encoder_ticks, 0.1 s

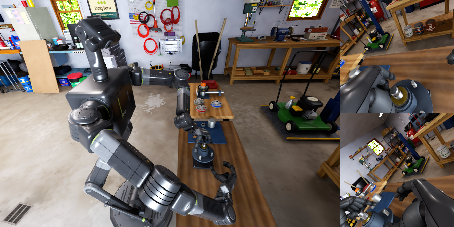R joints 73 31 -132 49 -137 -65 -55, 527 -135 121, -34 92 -17, 94 35 0, 55, tips 15 12 125, 23 82 126, 7 82 125, -10 40 66, -21 40 59. L joints 83 13 -109 101 41 -85 135, 468 1 115, 12 -19 -98, -85 -53 0, 70, tips 15 12 123, 15 -102 125, 7 -43 74, -10 -40 64, -22 -39 59. Torso joints 378. Base. Camera 349 -615 776, -8 81 -57, 100 7 -4
2880,2403,550,2607,488,1314,1427,55,15,12,125,23,82,126,7,82,125,-10,40,66,-21,40,59,2989,2201,808,3196,2517,1079,3582,70,15,12,123,15,-102,125,7,-43,74,-10,-40,64,-22,-39,59,378,0,0,2048

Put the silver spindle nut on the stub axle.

2880,2403,550,2605,488,1313,1428,55,15,12,125,23,82,126,7,83,125,-10,40,66,-21,40,59,2989,2201,808,3196,2518,1080,3582,60,15,2,125,15,-98,126,7,-43,74,-10,-40,66,-21,-39,60,378,0,0,2048
